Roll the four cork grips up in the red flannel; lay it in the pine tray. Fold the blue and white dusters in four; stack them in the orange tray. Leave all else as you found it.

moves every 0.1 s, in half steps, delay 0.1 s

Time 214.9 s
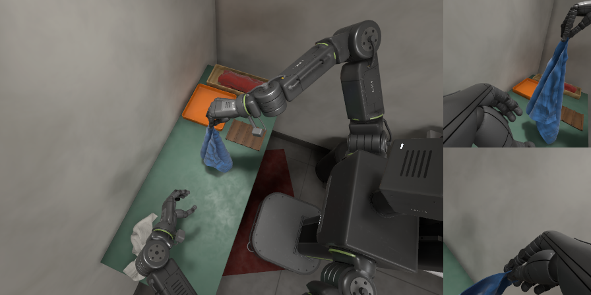C567 R496650332466594504407466511000t513540604i522544606m502538605r489538602l476540591e589612370 L477678278563565542553503415038t513486604i518436605m503436605r489435602l477434591e508658184

L493534488527470476500e528548455
L491534487527470476500e529548458
L493534488527472476500e530546460
L493536488527472476500e532544463
L495536488527472476500e534542463
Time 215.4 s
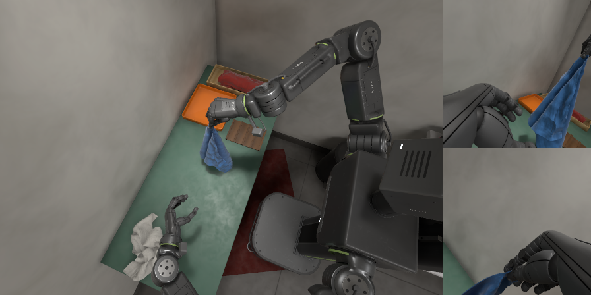C567 R496650332466594504407466511000t513540604i522544606m502538605r489538602l476540591e589612370 L476683276561545565570507429038t513486604i518436605m503436605r489435602l477434591e513669176

L495536488527470476500e535542465
L495536488527470476500e537542468
L495536488525472475500e536542472
L495538488525472475500e537548476
L495538488524472477500e540556479
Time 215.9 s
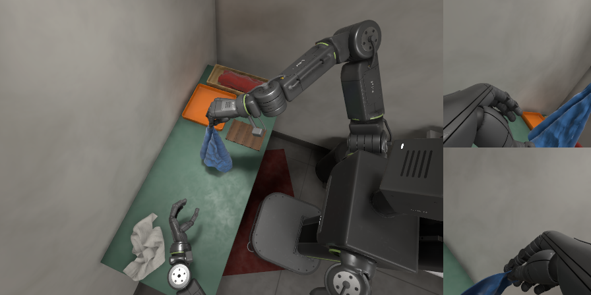C567 R496650332466594504407466511000t513540604i522544606m502538605r489538602l476540591e589612370 L476689275552521583584506446038t513486604i518436605m503436605r489435602l477434591e520680171

L496534491524474479500e541556483
L496528493521478482500e536548488
L495520495514484487500e527530490
hold
hold
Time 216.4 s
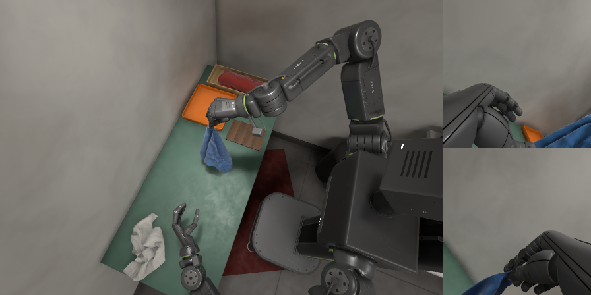C567 R496650332466594504407466511000t513540604i522544606m502538605r489538602l476540591e589612370 L475694274538501592592501462038t513486604i518436605m503436605r489435602l477434591e527692169

hold
hold
hold
hold
R490502498500506500500 L498506500500494500500t500497500i500502500m500501500r500502500l500502500
R483502496498510500500 L502508500500488500500t500496500r500503500
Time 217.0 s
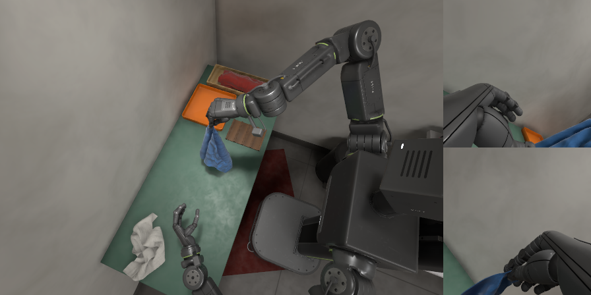C567 R496650332466594504407466511000t513540604i522544606m502538605r489538602l476540591e589612370 L475694274537500593593500463038t513486604i518436605m503436605r489435602l477434591e528694169

R473502493496516499500 L505512503500476500500t501490499i500505500m500502500
R465502491496522499500 L509514506500470500500t500499500i500501500m500500501
R461502490494524499500 L510514509500464500500m500502500
R459502490494526499500 L512514509502462500500
R459502490494526499500 L512514509500460500500e517516496
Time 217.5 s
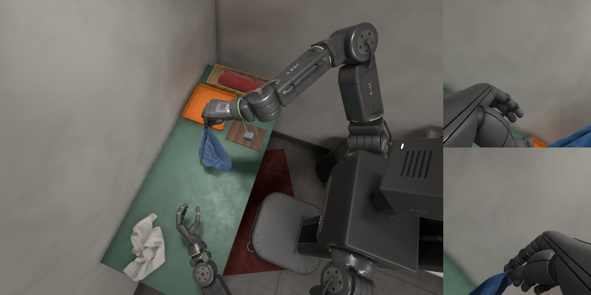C567 R492650331467594505408467522000t513540604i522544606m502538605r489538602l476540591e584611366 L477695275522500598598500478031t513481604i518439605m503437605r489438602l477436591e532696167

R459502490494526499500 L512514511500460500500
R459502490494526499500 L512512511500462500500
R459500490494526499500 L512514511502462500500
R459500490494526499500 L511514513502462500500
R459502490494526501500 L510516517502460500500
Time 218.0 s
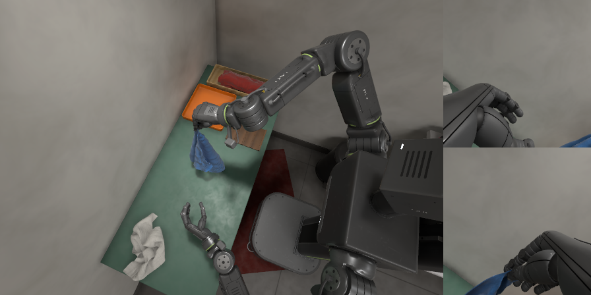C567 R484650329470595506413470540000t513540604i522544606m502538605r489538602l476540591e576610358 L479697277494500600600501506032t513482604i518438605m503439605r489438602l477436591e536702168

R461502490494526501500e492488473 L509518521500460498500
R462502488495526503500 L506518524500460498500
R462502488495526503500 L505520528500460500500
R460502488495526503500 L505518530500460500500
R459504490494526501500 L505520530500460500500
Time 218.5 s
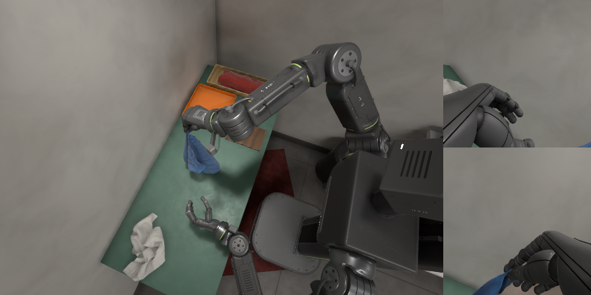C567 R477650327470595508423471556000t513540604i522544606m502538605r489538602l476540591e568610348 L480700281466500594594500534032t513482604i518438605m503439605r489438602l477436591e537713177

R459502490494526501500 L503520530500460500500
R462502488495526503500 L504520532500460500500
R462502488495524503500 L505518530500460500500e533564615
R466502489495522503500 L503516528500466500500e540558607
R471502491496516501500 L503514521500474498500e542546591
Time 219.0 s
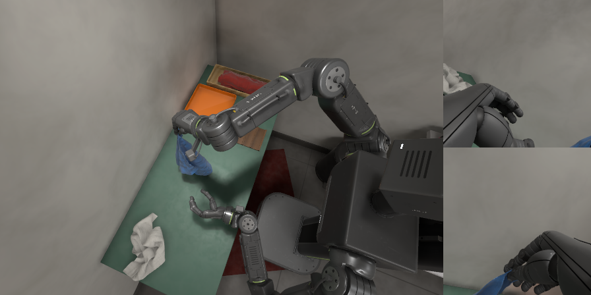C567 R470650325471595509435473571000t513540604i522544606m502537605r489538602l476540591e561613339 L481703287441500581581501559032t513482604i518438605m503439605r489438602l477436591e540726196

R481502493498510501500 L501510513500484498500
L499508506
hold
hold
hold
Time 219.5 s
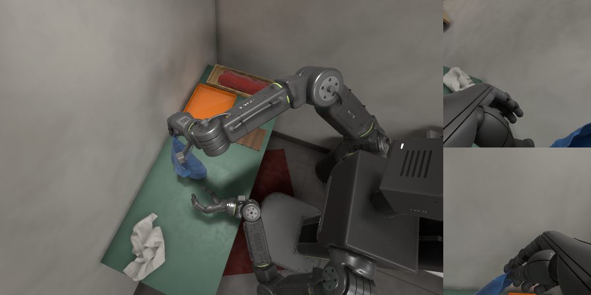C567 R468650324471595509440474576000t513540604i522544606m502537605r489538602l476540591e558614335 L481704290432500573573500568032t513482604i518438605m503439605r489438602l477436591e545732206

hold
hold
hold
R492502500
hold
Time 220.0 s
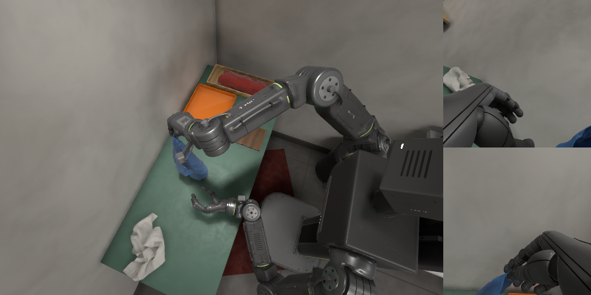C567 R468650324471595509440474576000t513540604i522544606m502537605r489538602l476540591e558614335 L481704290432500573573500568032t513482604i518438605m503439605r489438602l477436591e545732206

hold
hold
R492500498
hold
hold
